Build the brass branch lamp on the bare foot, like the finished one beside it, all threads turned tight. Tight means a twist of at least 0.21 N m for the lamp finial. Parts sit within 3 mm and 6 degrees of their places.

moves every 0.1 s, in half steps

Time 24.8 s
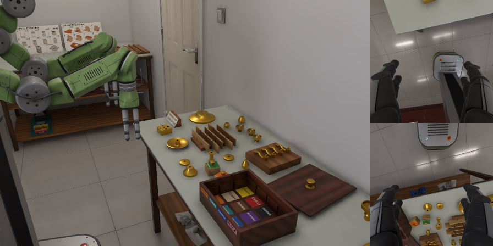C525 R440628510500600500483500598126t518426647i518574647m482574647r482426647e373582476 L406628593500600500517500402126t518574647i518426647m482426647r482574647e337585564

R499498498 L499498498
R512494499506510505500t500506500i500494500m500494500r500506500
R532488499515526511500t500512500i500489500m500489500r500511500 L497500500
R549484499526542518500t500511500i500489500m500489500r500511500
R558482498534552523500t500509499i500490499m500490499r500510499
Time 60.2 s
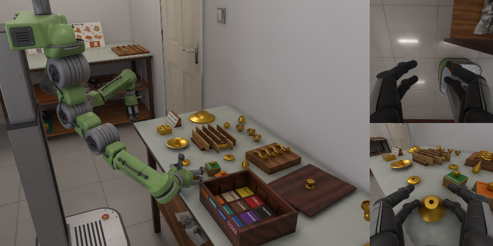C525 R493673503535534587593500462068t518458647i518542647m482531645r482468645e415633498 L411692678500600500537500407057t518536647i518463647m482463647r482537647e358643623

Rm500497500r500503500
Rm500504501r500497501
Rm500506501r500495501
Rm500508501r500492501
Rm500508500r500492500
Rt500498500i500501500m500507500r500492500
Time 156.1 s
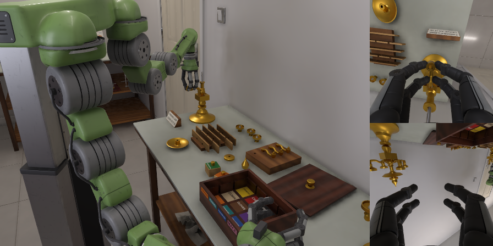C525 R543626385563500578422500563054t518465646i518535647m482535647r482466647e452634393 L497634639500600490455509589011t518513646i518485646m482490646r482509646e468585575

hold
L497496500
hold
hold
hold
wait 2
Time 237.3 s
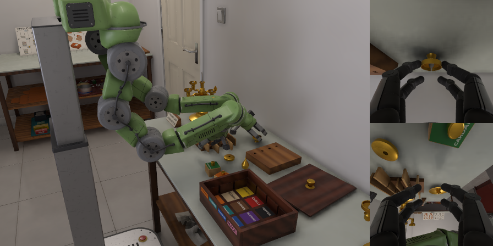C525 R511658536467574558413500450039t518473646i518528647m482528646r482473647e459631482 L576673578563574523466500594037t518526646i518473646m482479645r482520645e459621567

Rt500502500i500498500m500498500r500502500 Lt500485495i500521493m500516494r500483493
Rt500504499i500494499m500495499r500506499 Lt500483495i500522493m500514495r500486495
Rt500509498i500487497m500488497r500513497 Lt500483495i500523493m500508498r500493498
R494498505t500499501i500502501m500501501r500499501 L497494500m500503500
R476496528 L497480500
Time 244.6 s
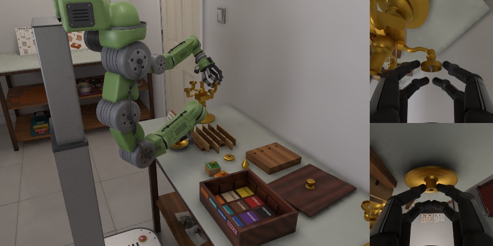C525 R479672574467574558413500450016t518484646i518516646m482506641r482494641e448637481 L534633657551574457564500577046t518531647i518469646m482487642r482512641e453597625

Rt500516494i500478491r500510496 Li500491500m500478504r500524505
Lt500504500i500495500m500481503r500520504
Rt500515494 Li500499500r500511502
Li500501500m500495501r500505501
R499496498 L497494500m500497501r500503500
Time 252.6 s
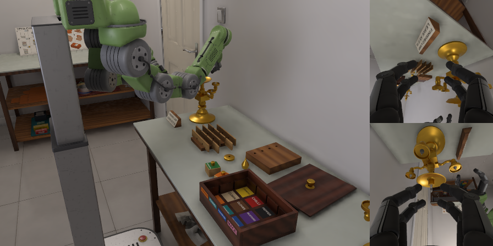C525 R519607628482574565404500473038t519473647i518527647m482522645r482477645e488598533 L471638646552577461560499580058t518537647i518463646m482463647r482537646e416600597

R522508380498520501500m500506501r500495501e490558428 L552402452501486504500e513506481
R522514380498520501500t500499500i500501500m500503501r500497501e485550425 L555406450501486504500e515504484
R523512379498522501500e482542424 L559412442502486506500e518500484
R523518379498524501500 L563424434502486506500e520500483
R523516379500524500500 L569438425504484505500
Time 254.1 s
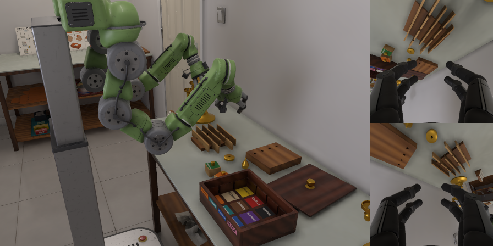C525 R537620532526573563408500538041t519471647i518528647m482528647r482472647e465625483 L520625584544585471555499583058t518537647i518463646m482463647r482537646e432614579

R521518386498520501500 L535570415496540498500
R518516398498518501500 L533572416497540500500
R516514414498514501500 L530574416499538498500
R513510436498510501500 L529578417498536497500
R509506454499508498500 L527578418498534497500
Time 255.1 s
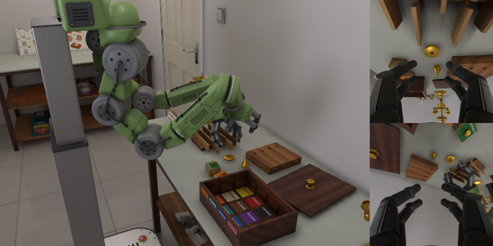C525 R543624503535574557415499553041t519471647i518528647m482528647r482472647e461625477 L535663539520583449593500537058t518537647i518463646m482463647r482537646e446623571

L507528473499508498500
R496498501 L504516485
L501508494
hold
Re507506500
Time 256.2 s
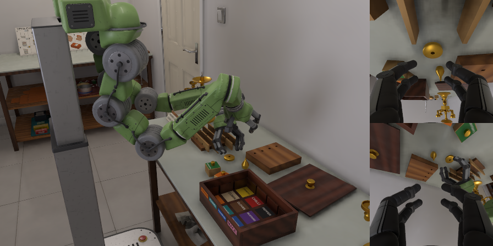C525 R543624503535574557415499553041t519471647i518528647m482528647r482472647e462626477 L536668535519583448594500534058t518537647i518463646m482463647r482537646e448624569

hold
hold
hold
L498522504
L499542506
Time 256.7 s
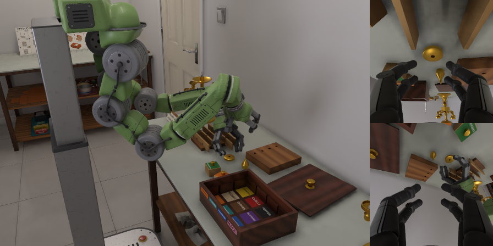C525 R543624504535574557415499553041t519471647i518528647m482528647r482472647e461626477 L536672536519583448594500534058t518537647i518463646m482463647r482537646e447624570

L499540506
L500526503
hold
L496504501
hold
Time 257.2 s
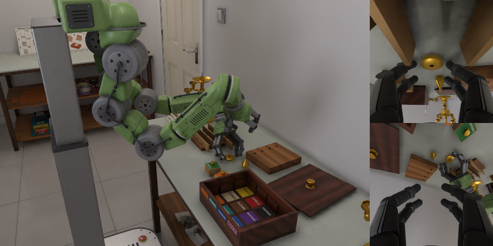C525 R543624504535574557415499553041t519471647i518528647m482528647r482472647e461626477 L536676536519583448594500534058t518537647i518463646m482463647r482537646e447625570

hold
Lt500497500i500503501m500503500r500497500
Lt500491500i500508501m500509500r500492500
Lt500488500i500512501m500512500r500488501
Lt500487500i500512500m500512500r500488500
Lt500501500i500513500m500506500r500489500
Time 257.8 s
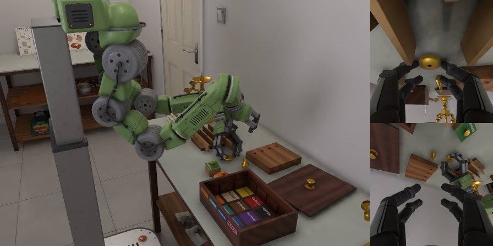C525 R543624504535574557415499553041t519471647i518528647m482528647r482472647e461626477 L536676536519583447594500534042t518525647i518467647m482476647r482525647e448625570

Li500501500m500506500r500494500
Lt500494498i500506498m500505498r500496498
Lt500484496i500516496m500514495r500489495
Lt500479494i500525493m500520492r500481492
Lt500481493i500529491m500519492r500482492
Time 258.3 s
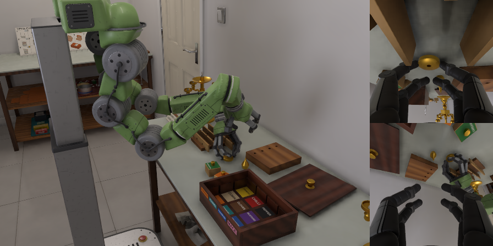C525 R543624504535574557415499553041t519471647i518528647m482528647r482472647e462626477 L536676536519583447594500534040t518523646i518467646m482493641r482507641e448625570

R497494500 L497502500t500482494i500529492m500512495r500488495
R497472500 L498490501r500493498
R498448501 L498470501
R498444501 L497440500t500484495i500525493m500503499r500496499
R496452501 L496420501t500489497i500517497m500496502r500503502
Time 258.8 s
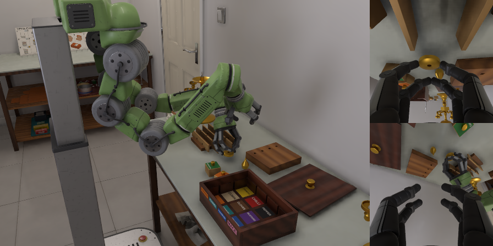C525 R543615504535574557415499553041t519471647i518528647m482528647r482472647e465622476 L536668536519583448594500534039t518523647i518468646m482494641r482506641e447624570

R496470501 L496418501t500487496i500520496m500499501r500501501
R496484501 L497428500t500485495i500523494m500503499r500498499
L499444498t500483494i500525493m500506497r500494497
L500460500t500481493i500528491m500508496r500493496
L498478501i500529491m500508496r500492496
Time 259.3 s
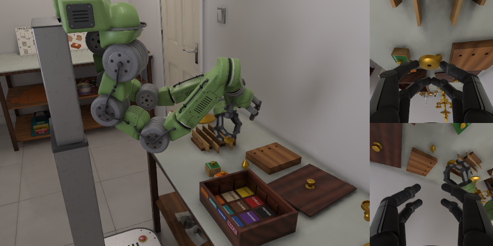C525 R543612504535574557415499553041t519471647i518528647m482528647r482472647e466619476 L536653536519583448594499534039t518523647i518468647m482494641r482506641e449619570

L498488501t500481493
hold
hold
hold
R498498501 B499501505
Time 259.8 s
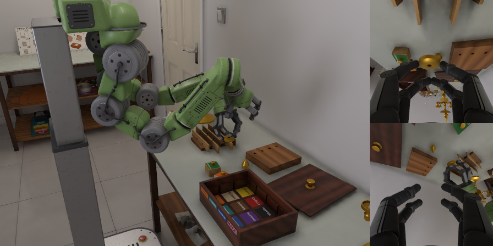C525 R543612504535574557415499553041t519471647i518528647m482528647r482472647e466619476 L536652536519583448594500534039t518523647i518468647m482494641r482506641e450619570

B496505518
B492509537
B489513552
B488515559
B488515558
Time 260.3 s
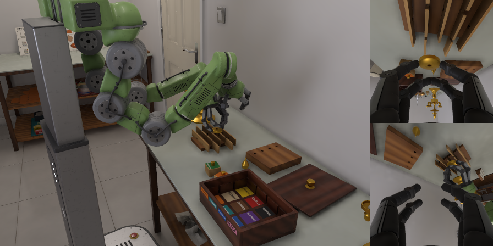C525 R536612530525574562408500538041t519471647i518528647m482528647r482472647e465619488 L524652561528583451587499549039t518523647i518468647m482494641r482506641e435619578

B490513550
B493509535
B497504517
B499502512
B500505523
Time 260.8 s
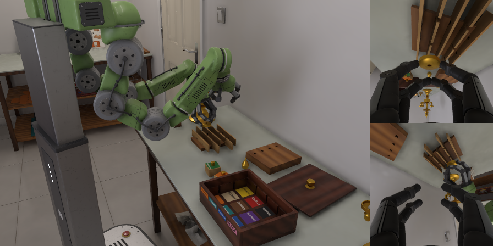C525 R531612545519574565404499528041t519471647i518528647m482528647r482472647e463619497 L516652574532583455582500558039t518523647i518468647m482494641r482506641e423619583

B500510542
B501513555
B501514560
B500514557
B500511547
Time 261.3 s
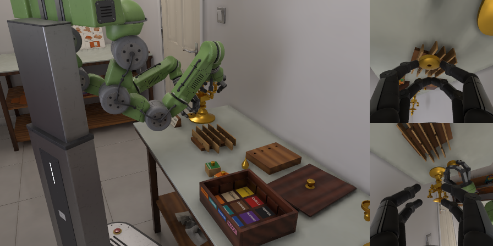C525 R518612577505574567400500508041t519471647i518528647m482528647r482472647e463619515 L498652603541583462569500573039t518523647i518468647m482494641r482506641e407619592

B500507530
B500502512
hold
R502500496500500500500
hold
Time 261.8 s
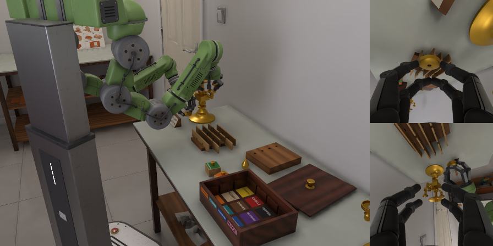C525 R517612581503574567400499505041t519471647i518528647m482528647r482472647e462619520 L495652606542583464566500575039t518523647i518468647m482494641r482506641e402619594

hold
hold
hold
hold
hold
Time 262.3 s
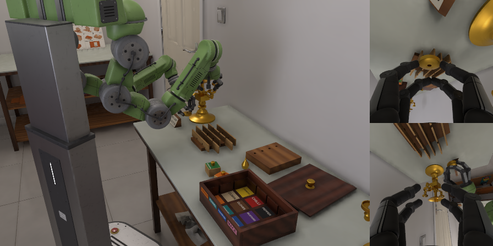C525 R516612581503574567400500505041t519471647i518528647m482528647r482472647e462619520 L495652607542583464566500575039t518523647i518468647m482494641r482506641e402619594

R525492504498516511500 L498464501
R551486510495534524500 L500428507500498500500
R568484512494546532500 L509402519500494500500
R577484511493554537500 L515390531500492500500
R579486507492560540500 L519384540500490500500
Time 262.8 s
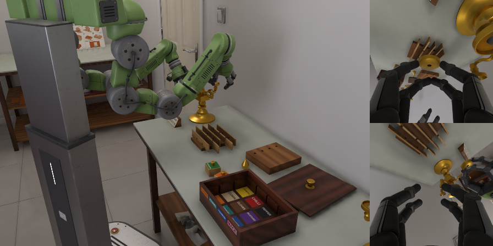C525 R533609584506579561412475541041t519471647i518528647m482528647r482472647e472611524 L497630612544583466562499578039t518523647i518468647m482494641r482506641e407610597

R577490501494562539500 L521388546500488500500
R570498491493562537500 L523392552500486500500
R566504482491564536500 L528398559500488500500
R553514471493564535500 L536416573500488500500
R542526459495564534500 L540436585502488499500
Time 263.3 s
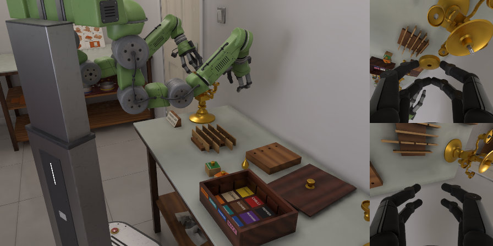C525 R550612579509585552462455581041t519471647i518528647m482528647r482472647e483601527 L507605629547583470553500585039t518523647i518468647m482494641r482506641e419590608

R529534452494566532500e505500489 L538470583502492499500
R518536450494564532500e500504490 L534498574
R508536450495564531500 L527510557
R504536448494566529500 L518510541
R498538447494566529500 L508508524
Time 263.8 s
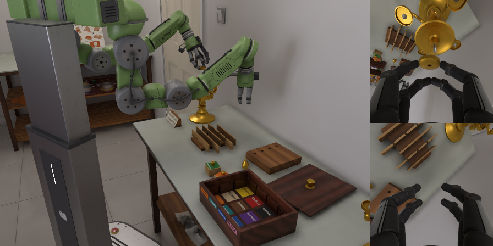C525 R555622565511591540529458586041t519471647i518528647m482528647r482472647e482601523 L515604645547583471551500586039t518523647i518468647m482494641r482506641e426578619

R495538449493566527500 L503504510
R492538451494566526500 L500502503502498499500
R491538450493566525500 L497500500
R488540449492566523500
R486540451492566523500
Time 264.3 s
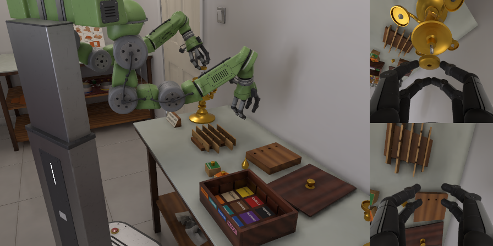C525 R553634551510595528582476552041t519471647i518528647m482528647r482472647e476601520 L516605646548583472551499586039t518523647i518468647m482494641r482506641e427578619

R484540450494568522500
R482540449492568520500
R481542447491570519500
R481542447490570517500
R481546447491570514500
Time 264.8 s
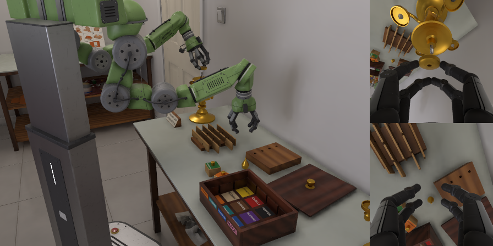C525 R549646537507599516599495491041t519471647i518528647m482528647r482472647e470602517 L516605646548583472551499586039t518523647i518468647m482494641r482506641e427578619

R483548446491568514500
R484552445489568513500
R487554445488566511500
R492554449489560508500
R497548458492550506500
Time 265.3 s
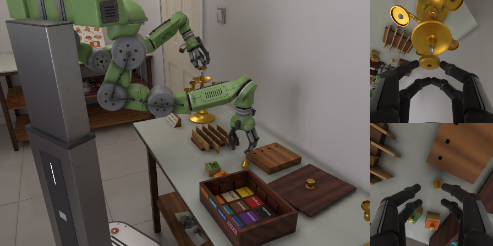C525 R546660522502600504577501436041t519471647i518528647m482528647r482472647e468604515 L516605646548583472551499586039t518523647i518468647m482494641r482506641e427578619

R500540470494538505500
R502530479494526502500
R501516487496516501500
R500506493
R498502497500502500500
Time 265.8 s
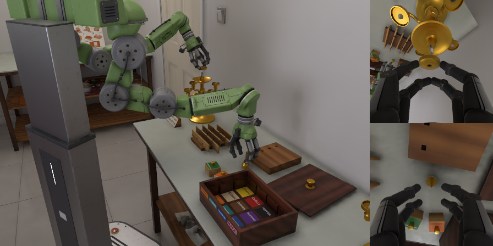C525 R546667518500600500565501424041t519471647i518528647m482528647r482472647e469606514 L516605646548583472551499586039t518523647i518468647m482494641r482506641e427578619

hold
hold
hold
hold
hold
hold
L494496499
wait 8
L494500502
L494502505
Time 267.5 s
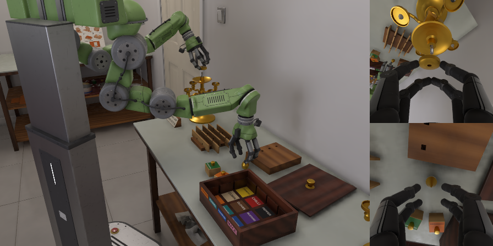C525 R546667518500600501564501423041t519471647i518528647m482528647r482472647e469606514 L516605646548583472551499586039t518523647i518468647m482494641r482506641e427578619

L492504506
L492504506
L494508502
L496510501
L497512500
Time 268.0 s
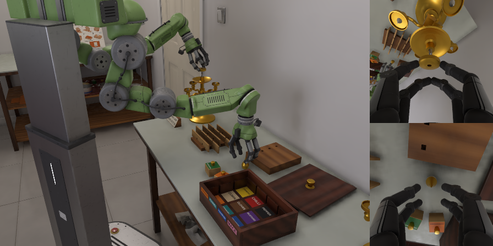C525 R546667518500600501564501423041t519471647i518528647m482528647r482472647e469606514 L515607647548583472551499586039t518523647i518468647m482494641r482506641e426579620

L497510500
L496508498
L494508499
hold
hold
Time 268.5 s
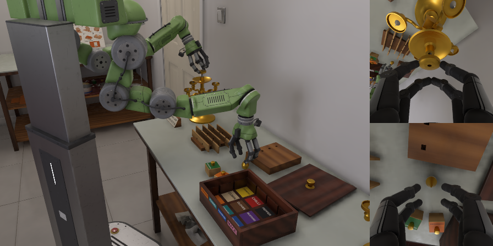C525 R546667518500600501564501423041t519471647i518528647m482528647r482472647e469606514 L515610647548583472551499586039t518523647i518468647m482494641r482506641e426581620

hold
R495514496 L496512498
R494532495e497522500 L496526498e500504500
R494540495e500516500 L496526498e498516501
R496538498e500502500 L494520499e500516503
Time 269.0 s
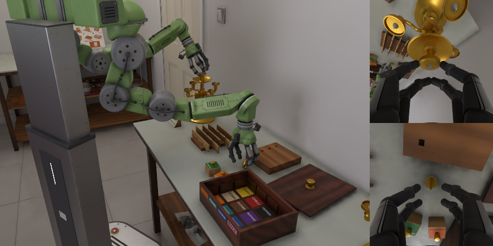C525 R546672517499600501564501423041t519471647i518528647m482528647r482472647e469608514 L515614647548583473551499586039t518524647i518469647m482494641r482506641e425583619

R497530500
R498518501 Lt500484494i500527491m500509496r500491496
R498510501 L497504500
hold
hold
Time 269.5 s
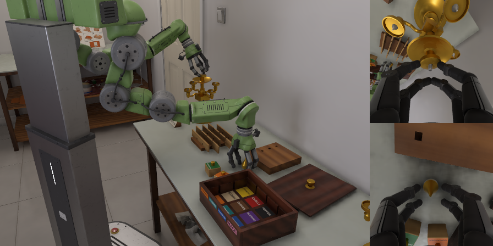C525 R546678517500600501564501423041t519471647i518528647m482528647r482472647e469609514 L515615647548583473551499586032t518519645i518471646m482494641r482506641e425584619

Li500525492m500507497r500492497
hold
Lt501485495r500493497
hold
R498496501 Lt501486495i500523493m500506497r500494497
Lt501487495i500521494m500504498r500496498
Lt501488496i500520495m500503499r500498499
Lt500489496i500519495m500502499
Li500518495r500499499
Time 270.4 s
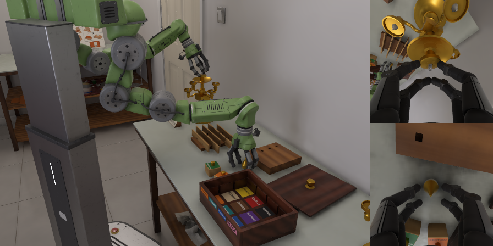C525 R546677517500600501564501423041t519471647i518528647m482528647r482472647e469609514 L515615647549583473551498586032t518519646i518471647m482494642r482507642e425584619

L497498500500500500500m500501499
hold
hold
Lm500502500
L497498500500500500500
hold
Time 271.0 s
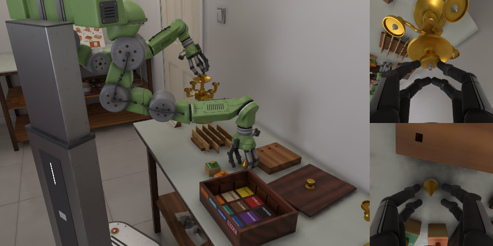C525 R546677517500600501564501423041t519471647i518528647m482528647r482472647e469609514 L515614647548583474551498586031t518518646i518471646m482493642r482507642e425584619

Lt501491497i500516496m500501500r500499500
Lt501495499i500509498m500496501r500503502
Lt500494498i500511497m500498500r500502501
Rt500506500i500494500m500494500r500506500 Lt500496499i500509498m500496501r500504501
Rt500512500i500489500m500489500r500512500 Lt500505500i500501500m500487503r500513503
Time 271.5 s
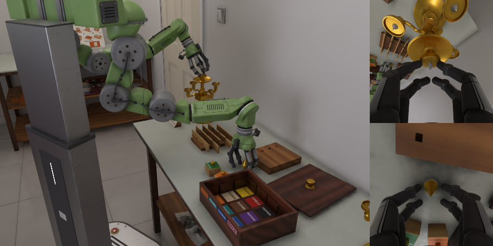C525 R546677517500600501564501423035t519475647i518526647m482525647r482475647e469609514 L515614647548583474551498586028t518518646i518474646m482490643r482511643e425583619

Rt500512500i500488500m500488500r500512500 Lt500516501i500493501m500476504r500523504
Rt500502499i500497499m500497499r500503499 Lt500519501i500489501m500476503r500524503
Rt500506497i500490496m500493497r500507497 Lt500515501i500488501
Rt500512494i500481492m500486493r500515493 Lt500506500i500494500m500492500
Rt500515494i500478491m500482492r500518492
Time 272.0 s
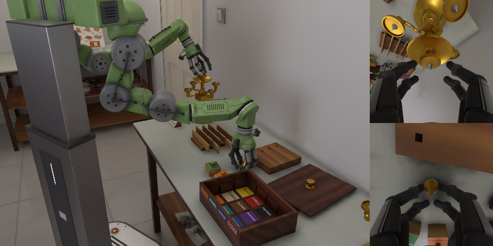C525 R546677517499600501564501423024t519480646i518521646m482509642r482492642e469609514 L515615647548583473551498586059t518537647i518462647m482464647r482536647e425584619

Rm500488494r500512494
R497486500t500517494i500476491m500491497r500508497 L488486504497500500500i500501500
R497468500 L472466513
R503446518500486500500e508492504 L451454521
R512426543500464500500e522488514 L430458526
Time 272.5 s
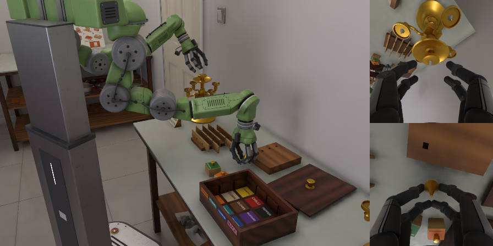C525 R547670520500600500570501429024t519481646i518521646m482506642r482494642e469607514 L508608651549583473550499586058t518537647i518463647m482463647r482537647e423582621

R522422571500444500500 L418486530
R529436590500430500500 L414534528
R529452600500426500500 L416574524
R526456600500426500500 L419586522
R518458596502426499500 L423586519
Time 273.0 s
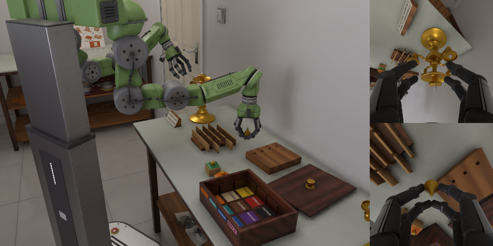C525 R555655545499600500599501486024t519481646i518521646m482506642r482494642e480601523 L487621658549583473550499586058t518537647i518463647m482463647r482537647e409594621

R511456593502424499500 L425586515
R503456589502424499500 L431580513
R496458587502426499500 L441570514
R492460585502426499500 L454556511
R491458583503426500500 L466540507
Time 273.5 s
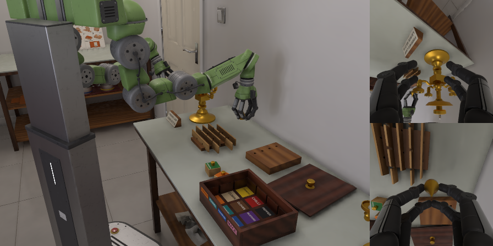C525 R555644569500600500584500554024t519481646i518521646m482506642r482494642e487596534 L472640662549583472550499586058t518537647i518463647m482463647r482537647e398607618

R486458579501426502500 L478524504
R480458579500426500500 L488512501
R476456576502426499500 L492506499
R472456574502426499500
R470456571502426499500e505482544
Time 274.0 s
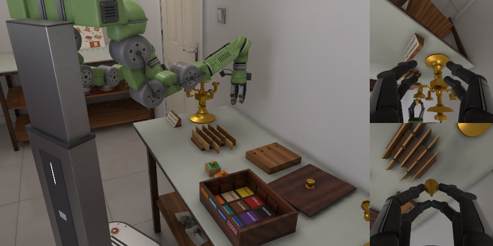C525 R550633590500600500529500596024t519481646i518521646m482506642r482494642e489589545 L469643662548583472551499586058t518537647i518463647m482463647r482537647e396609618

R467456571503426500500
R463456571501426502500
R459454569500426500500e496462545
R455452567502426499500e491462541
R450452564502426499500
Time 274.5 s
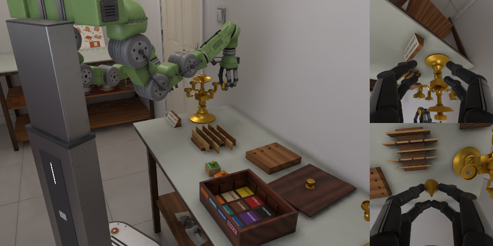C525 R541621609500600500461500592024t519481646i518521646m482506642r482494642e488581556 L469643662548583472551499586058t518537647i518463647m482463647r482537647e396608618

R446452562500426500500
R443450561500426500500
R439450562501426502500
R436450561501426502500
R435454567502426499500
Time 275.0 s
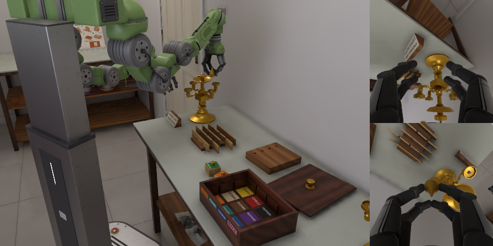C525 R525608627499600500410499544024t519481646i518521646m482506642r482494642e483572566 L469643662548583472551499586058t518537647i518463647m482463647r482537647e396609618

R435458574502426499500
R440466581500432500500
R452478580500440500500e487464561 L499498498e502500503
R465488570503452500500e490466551 Le505506506
R476494552503466500500t500516494i500475490r500509496e494476539
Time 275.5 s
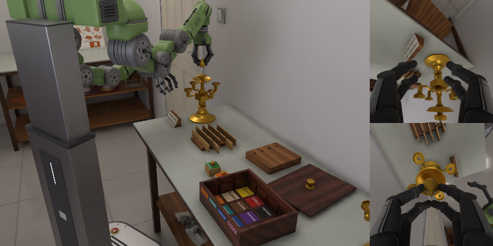C525 R512603648499600500401499490024t519481646i518521646m482506642r482494642e479563581 L469643663548583472550500586058t518537647i518463647m482463647r482537647e396609618

R486498532502480499500
R495498516502490499500
hold
hold
R499498496502500499500
